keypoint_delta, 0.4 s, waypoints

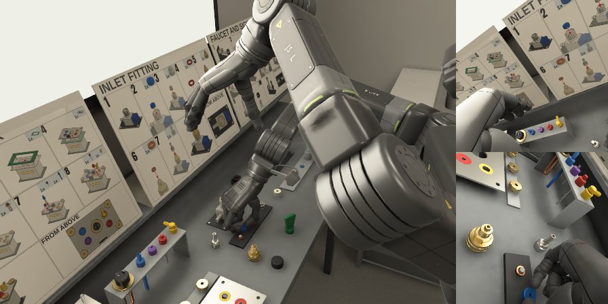R -3 631 690, 0 100 0, -87 0 -49, 5, tips 18 31 107, 19 59 108, 6 43 73, -9 40 65, -21 39 59. L -21 288 602, 0 100 0, 97 0 -23, 96, tips 15 12 123, 21 -106 124, 4 -106 125, -13 -107 122, -28 -104 102. Base. Camera 638, -3 51 86, 100 6 0

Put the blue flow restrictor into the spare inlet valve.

R500493500495500497504500502t499503498i500497499m500500496r500500496l501500497 L500500500500500500500500500 B500500500
